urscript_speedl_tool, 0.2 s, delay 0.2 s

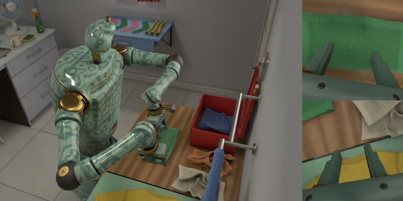R 1 876 719, 27 95 17, 90 -18 -39, 39. L 16 945 964, 21 97 -10, -46 1 -89, 64. Base. Camera 1026, -2 61 79, 100 4 0

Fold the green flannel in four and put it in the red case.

speedl(in_tool([-0.002, 0.000, -0.002, 0.00, 0.00, 0.00]), a=5) # right
rq_move(164) # right
speedl(in_tool([-0.002, 0.005, 0.002, 0.01, 0.00, -0.11]), a=5) # left
rq_move(107) # left
set_base([0.000, 0.000, 0.00])
